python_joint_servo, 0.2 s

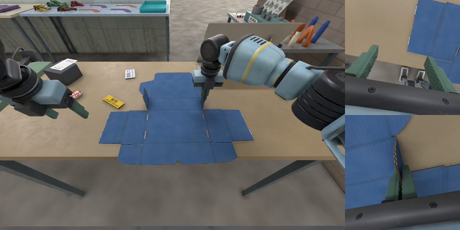R joints 118 16 -88 58 87 -90 40, 651 -138 871, 0 0 -100, 2 -100 0, 2. L joints 123 66 -76 125 87 -94 59, 463 300 972, 26 0 -96, 1 -100 1, 80. Torso joints 359. Base. Head 0 49. Camera 209 0 1257, 66 0 -75, 0 -100 0
right.servo_j([2.066, 0.288, -1.532, 1.008, 1.525, -1.575, 0.702])
right.gripper.move(0.002)
left.servo_j([2.142, 1.158, -1.335, 2.184, 1.514, -1.641, 1.021])
left.gripper.move(0.080)
torso.move(0.359)
base.move(0.000, 0.000, 0.000)
head.move(-0.002, 0.851)

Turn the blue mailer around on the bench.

right.servo_j([2.064, 0.295, -1.532, 1.024, 1.519, -1.566, 0.711])
right.gripper.move(0.030)
head.move(-0.001, 0.850)
